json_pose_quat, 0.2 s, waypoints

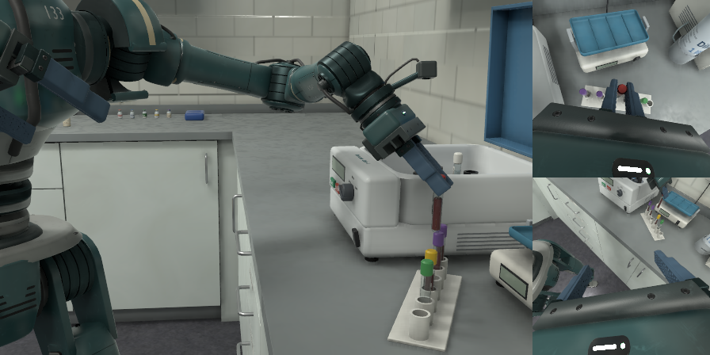R 346 -76 287, 5 81 -59, 96 13 26, 110. L 565 360 175, 67 17 -72, 25 -97 0, 15. Camera 868 -372 361, -63 74 -23, 77 64 0
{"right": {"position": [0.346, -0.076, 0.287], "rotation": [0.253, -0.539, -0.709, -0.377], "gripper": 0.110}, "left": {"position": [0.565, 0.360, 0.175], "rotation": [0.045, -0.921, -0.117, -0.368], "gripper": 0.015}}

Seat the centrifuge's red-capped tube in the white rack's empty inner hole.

{"right": {"position": [0.346, -0.075, 0.287]}, "left": {"position": [0.567, 0.360, 0.120], "gripper": 0.009}}
